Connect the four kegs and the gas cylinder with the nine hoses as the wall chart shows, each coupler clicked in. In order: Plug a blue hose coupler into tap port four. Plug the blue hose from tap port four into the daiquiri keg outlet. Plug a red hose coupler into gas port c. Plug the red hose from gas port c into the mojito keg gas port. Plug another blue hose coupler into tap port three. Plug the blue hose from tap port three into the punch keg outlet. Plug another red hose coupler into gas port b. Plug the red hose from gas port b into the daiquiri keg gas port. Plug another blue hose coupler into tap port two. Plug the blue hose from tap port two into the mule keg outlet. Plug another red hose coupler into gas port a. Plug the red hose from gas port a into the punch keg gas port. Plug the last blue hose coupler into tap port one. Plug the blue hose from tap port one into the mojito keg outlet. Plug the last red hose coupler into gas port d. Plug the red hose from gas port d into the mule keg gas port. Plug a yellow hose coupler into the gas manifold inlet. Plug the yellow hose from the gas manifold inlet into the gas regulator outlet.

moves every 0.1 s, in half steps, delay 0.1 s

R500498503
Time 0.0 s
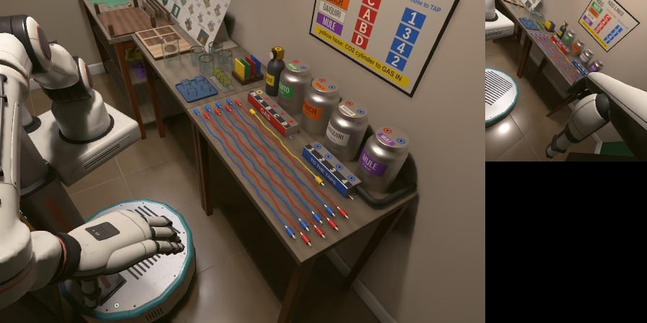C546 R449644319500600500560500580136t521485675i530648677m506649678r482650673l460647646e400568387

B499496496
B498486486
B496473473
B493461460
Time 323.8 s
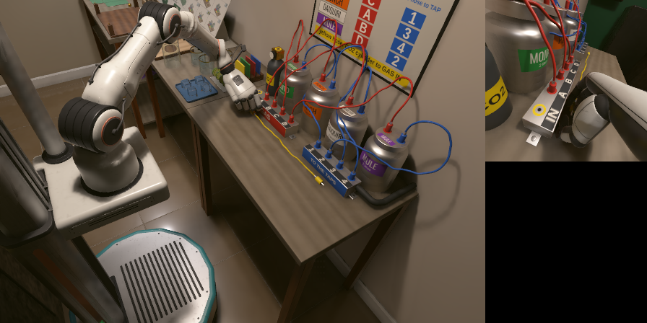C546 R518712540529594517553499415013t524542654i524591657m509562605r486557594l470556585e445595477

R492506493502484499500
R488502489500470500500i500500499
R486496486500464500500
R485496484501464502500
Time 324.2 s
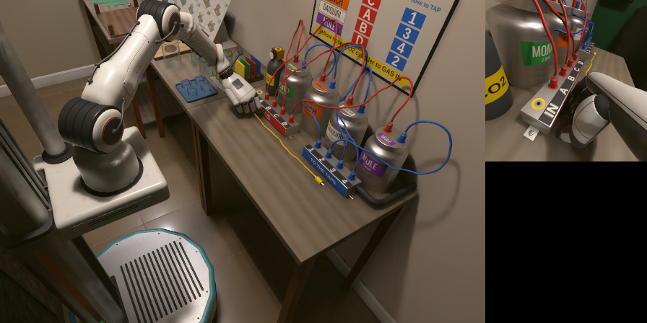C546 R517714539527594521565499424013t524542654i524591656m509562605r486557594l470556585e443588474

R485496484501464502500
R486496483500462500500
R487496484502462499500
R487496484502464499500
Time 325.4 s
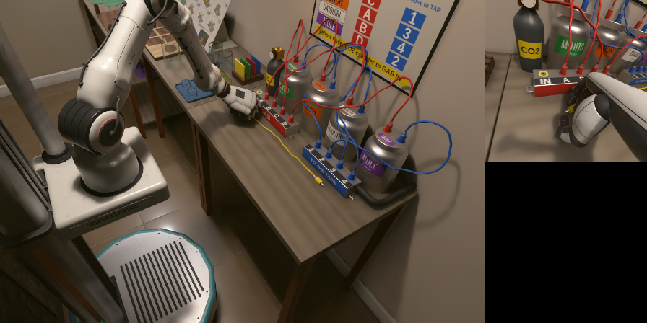C546 R508714531502594534600499498013t524542654i524591656m509562605r486557594l470556585e447567458

R496498483501466502500
R495496484503468500500
R497496487503468500500
R499496486501468502500
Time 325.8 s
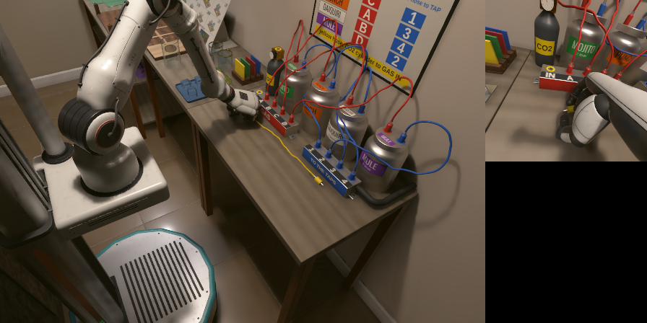C546 R506714528493594533597499523013t524542654i524591656m509562605r486557594l470556585e451565453

R500496487501470502500
R497496487503472500500
R497496487503472500500
R501496489501470502500
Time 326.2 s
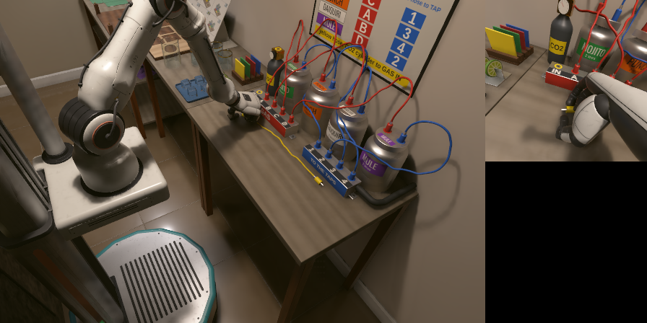C546 R505714526486594530589499545013t524542654i524591656m509562605r486557594l470556585e455565449

R505496491501470502500
R508496491503468500500
R508496491504468502500
R508498491503472503500
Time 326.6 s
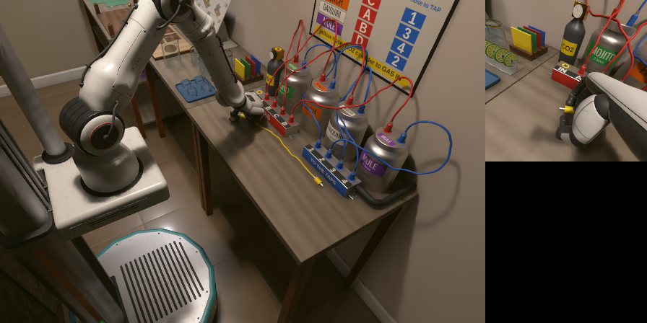C546 R505714523479594525576499564013t524542654i524591656m509562605r486557594l470556585e461566446

R505502493501484502500
R502502499501494502500
R500502500
hold
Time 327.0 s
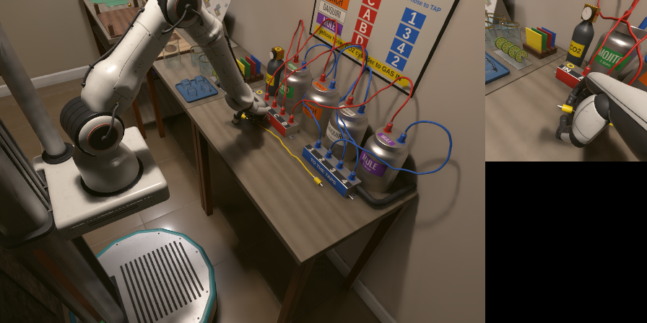C546 R506715522475594523569500572013t524542654i525591656m509562605r486557594l470556585e463568445

Ri500500501
hold
hold
R502498496502496499500
R505496493502492499500
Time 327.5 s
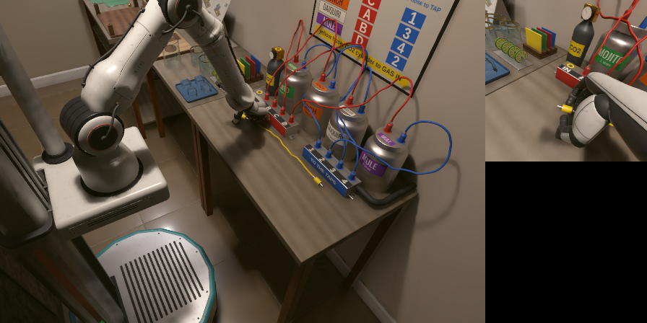C546 R506715522475594523568500573013t525542654i525591656m509562605r486557594l470556585e463568445

R508498491500490500500
R507498492500492500500
hold
hold
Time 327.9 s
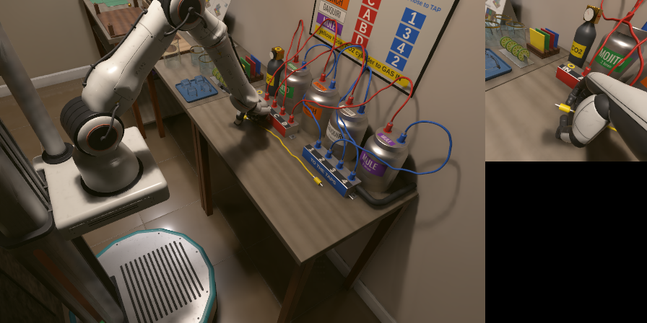C546 R507715521474594522564500577013t525542654i525591657m509562605r486557594l470556585e465568444

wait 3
R497500500
hold
Ri499500500
R499498498
hold
Rt500504500i500496500
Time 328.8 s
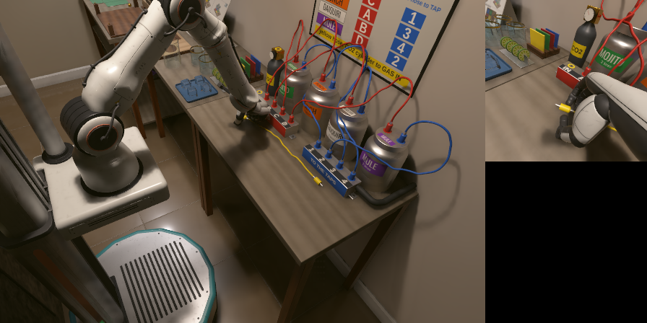C546 R507715521475594522564500576013t525542654i524591657m509562605r486557594l470556585e465568444

R499502498t500505500i501495500
hold
Rt500503500i501495500
Ri500495500
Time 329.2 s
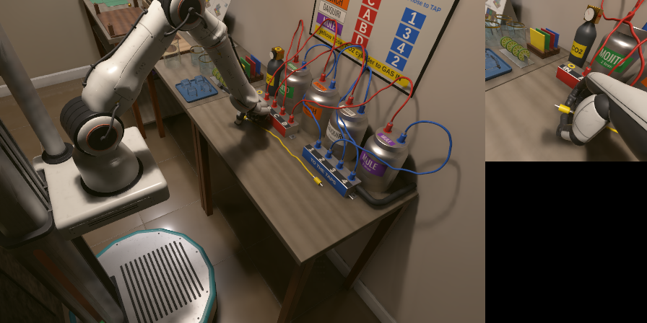C546 R507715521475594522564500576006t525547654i526586656m509562605r486557594l470556585e465569444

hold
Rt500503500i500499500
R500496497t500503499i501496498m500500499r500500499l500500499
R500488497t501509496i502490495m500500496r500500496l500500496
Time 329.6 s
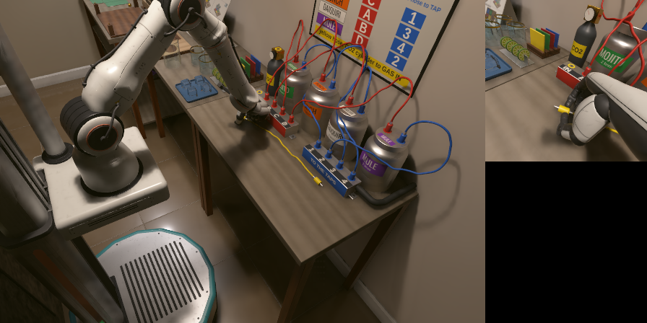C546 R507715521474594522564500577003t525548654i526583656m509562605r486557593l470556585e465568444

R499480498t501514493i503485492m500500495l501500496
R499472498t501509496i502490495m500500495r500500496l501501496
R499464498t500506498i501493497m500500495r500500496l501501496
R499462498t501507498i501492497m500500496r500501496
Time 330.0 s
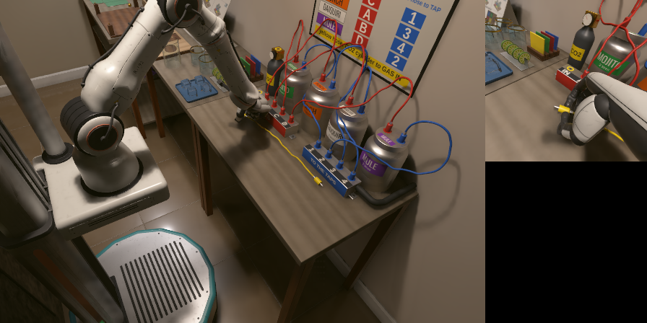C546 R507710521475594522565499576001t525549654i526582656m509562599r486557588l470557579e463565442

R499476498t501507498i501493497m500500496r500501496l501501497
Rt501509497i501491496m500500496r500501496l500501497
Rt501510496i501490495m500500496r500501496l500501497
Rt501506497i501493497m500500496r500501496l500501497
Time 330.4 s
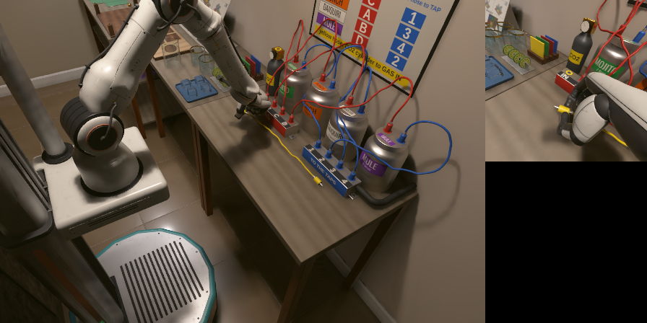C546 R507707521475594522564500576001t525549654i526582656m509562593r486558583l470558575e461563441

Rm500501496l500501497
Rr499502498
Rm500502498r499502498l500501499
hold
R497496497
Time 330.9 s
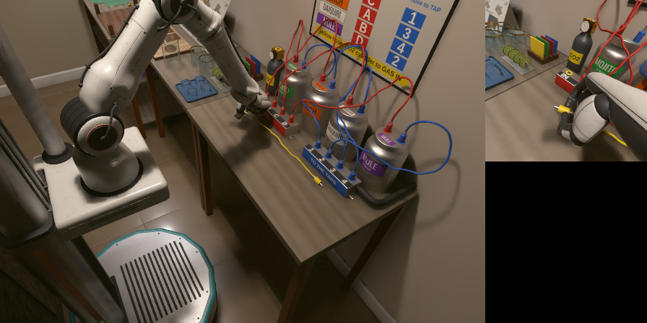C546 R507707521474594522564500576003t525549654i526582656m509564589r485560580l469560572e461563441

R480482498500498500500
R456466499500496500500
R425462506499494498500t501509497i502491496
R402466512500490500500t501510496i502489495
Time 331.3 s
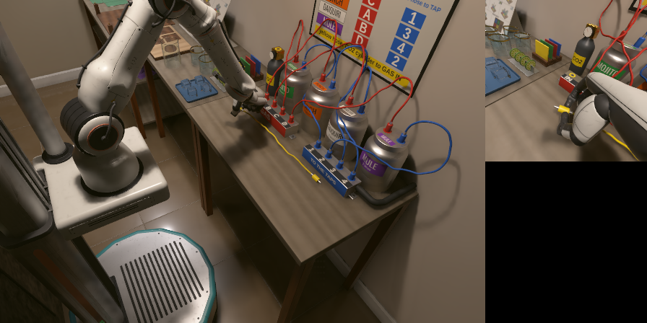C546 R498701522474594521563499578003t525549654i526582656m509564589r485560580l469560572e455558440

R391476518498486501500t501512495i502488494
R388482523500484503500t502514494i502486493
R389488525500484503500t502515493i502485492
R391490524500484503500t502516493i502484491
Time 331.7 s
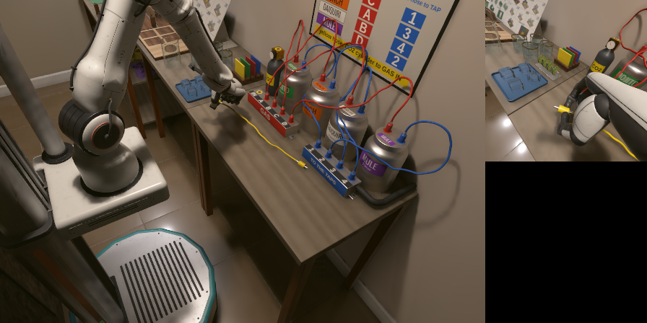C546 R475697527472594518554500584002t525549654i526581656m509564589r485560580l469560572e444552440

R389492525500482503500r500501499
R393492527501480502500
R408494523501482502500
R430492518501486502500
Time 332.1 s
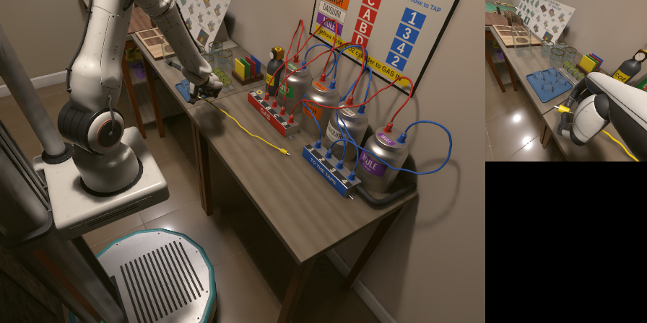C546 R452696533470594514543500590002t525550654i526581656m509564589r486561579l469560572e435550443

R473474514500486490500
R515452516500486477500
R550434521495492468500
R570432523493498462500t502512495i503488494
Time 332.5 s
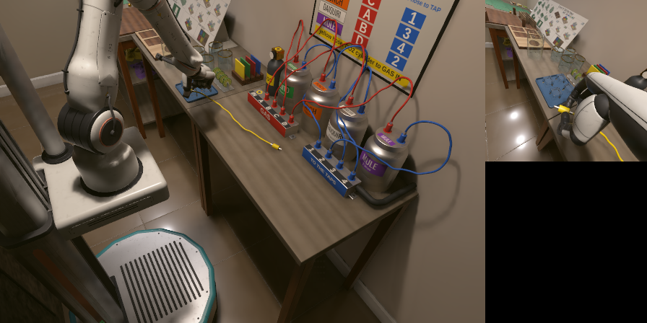C546 R454688536483598510535496594002t525550654i526581656m509564589r486561579l469560572e430547439

R558450518493504472500
R532474508496506485500t502514494i503486492
R520486502497506493500t502516493i502484491
R517488502498506494500t501512495i501488493
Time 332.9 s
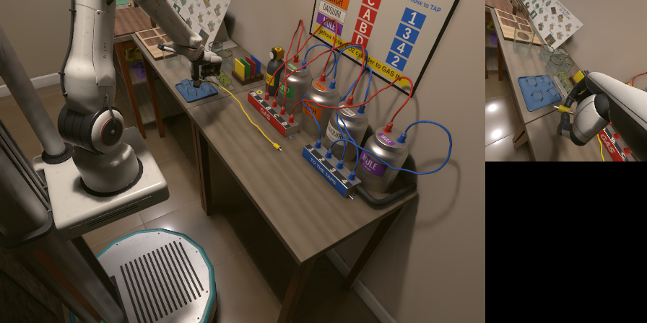C546 R463681539497600507537495593002t525549654i526581656m509564589r486561579l469560572e428545436

R518488503498506494500t501508497i501492496m500500499r500501499l500500499
R519486505498508494500t501506498i501494497
R517486502499508496500
R516488500497506497500m500500501l501500500
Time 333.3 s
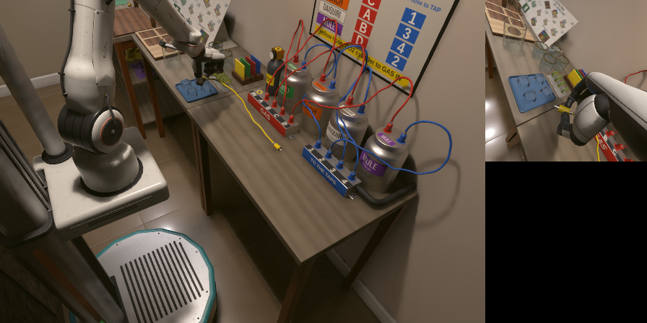C546 R467679540501600506542494590003t525549654i526582656m509564588r486562579l468560571e428545436

R517488502496506495500
R528482506494508492500
R552474510489514483500
R570470513485514471500t501508496i502491495r500500501l501500501
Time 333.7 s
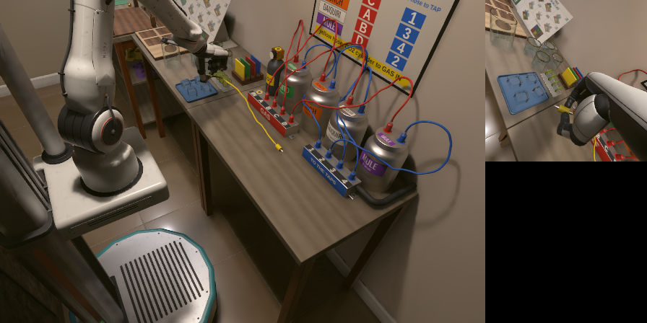C546 R475675541509600501548495587003t525549654i526582656m509564589r486562579l469560571e428545437

R572472516479504461500t501508497i501492496
R566476519475494453500t501509496i502490495
R561484518474488449500t501511495i502489494
R562488520475486446500t502513494i503487493
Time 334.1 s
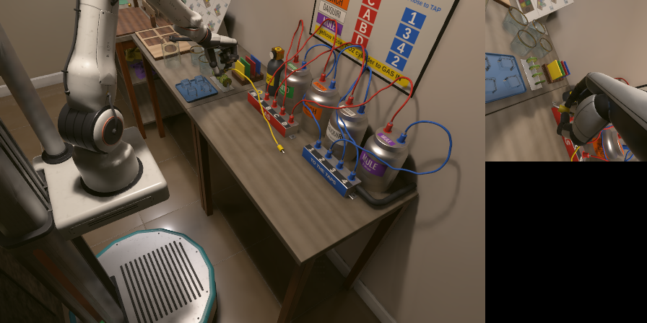C546 R491671544539591484545496589002t525549654i526581656m509564589r486562580l469560572e428549445

R562492520476488448500t502514494i503486492
R565498520476490448500t502516493i503484491
R566504521477490446500
R568510525480490447500i503483491
